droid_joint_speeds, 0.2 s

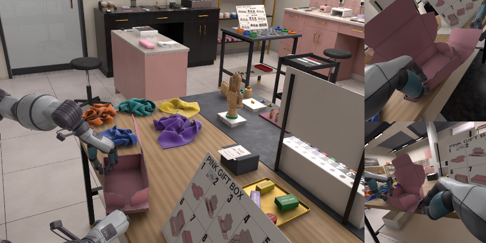R joints -19 19 14 110 93 -48 -29, 413 -246 40, 19 77 -61, 95 2 32, 0, tips 20 54 152, 29 64 154, 6 61 152. L joints 23 35 -51 123 13 -72 36, 463 23 52, 0 0 -100, -91 42 0, 0, tips 23 -51 152, 29 -69 152, 5 -65 153. Torso joints 565. Base. Camera 223 -1066 794, 42 80 -44, 89 -45 3

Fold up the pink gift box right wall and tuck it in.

[0.20, 0.33, -0.18, 0.22, -0.24, -0.23, -0.75, 1.00, -0.001, -0.004, 0.006, 0.000, 0.000, 0.000, 0.000, 0.000, 0.000, 0.00, 0.00, 0.00, 0.01, 0.00, 0.00, 0.00, 1.00, 0.000, 0.000, 0.000, 0.000, 0.000, 0.000, 0.000, 0.000, 0.000, 0.000, 0.000, 0.000, 0.00]
